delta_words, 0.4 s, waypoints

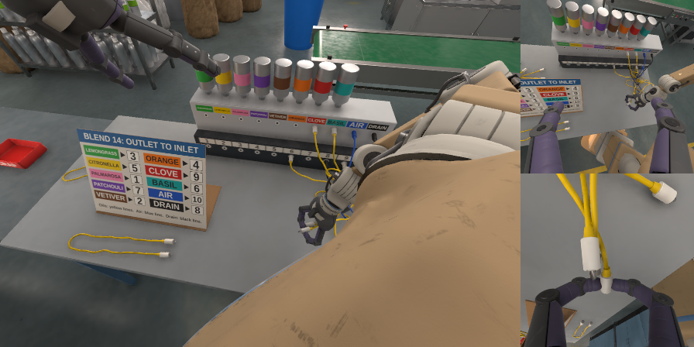R 130 626 257, -33 94 -9, 26 -1 -97, 10, tips 0 -14 129, 0 12 130. L -134 150 288, 33 82 48, 94 -25 -22, 126, tips 0 75 146, 0 -74 147. Base. Head -45 52. Camera 704, 0 79 61, 100 0 0

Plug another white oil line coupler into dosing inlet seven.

R left 14 up 6 away 22 cw 14 close 10t500508496i500488493 L away 1 tipaway 0 B500500500
